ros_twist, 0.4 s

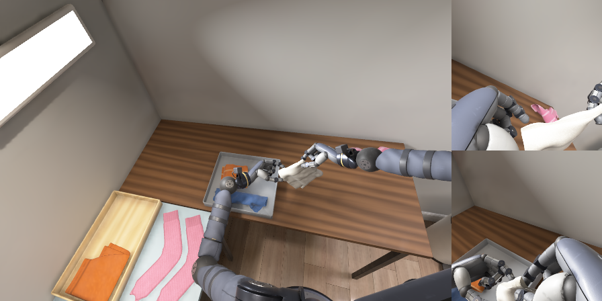R 560 124 252, -22 67 -71, 95 32 1, 0, tips 16 38 123, 17 53 124, 6 45 63, -10 43 56, -22 42 50. L 557 204 173, -3 -98 -17, -100 3 0, 32, tips 15 -15 124, 15 -79 126, 6 -44 75, -10 -40 66, -22 -39 59. Base. Camera 54 213 972, 58 24 -78, 21 -97 -14

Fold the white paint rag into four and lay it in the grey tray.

right_twist: {linear: {x: 0.000, y: 0.000, z: 0.000}, angular: {x: 0.00, y: 0.00, z: 0.00}}
right_gripper: {position: 0.000}
right_thumb: {thumb_x: 0.000, thumb_y: 0.000, thumb_z: 0.000}
right_index: {index_x: 0.000, index_y: 0.000, index_z: 0.000}
right_middle: {middle_x: 0.000, middle_y: 0.000, middle_z: 0.000}
right_ring: {ring_x: 0.000, ring_y: 0.000, ring_z: 0.000}
right_little: {little_x: 0.000, little_y: 0.000, little_z: 0.000}
left_twist: {linear: {x: 0.001, y: -0.013, z: -0.002}, angular: {x: 0.00, y: 0.00, z: 0.00}}
left_gripper: {position: 0.031}
left_thumb: {thumb_x: 0.000, thumb_y: -0.002, thumb_z: 0.000}
left_index: {index_x: 0.000, index_y: 0.004, index_z: 0.000}
left_middle: {middle_x: 0.000, middle_y: 0.000, middle_z: 0.000}
left_ring: {ring_x: 0.000, ring_y: 0.000, ring_z: 0.000}
left_little: {little_x: 0.000, little_y: 0.000, little_z: 0.000}
cmd_vel: {linear: {x: 0.000, y: 0.000}, angular: {z: 0.000}}
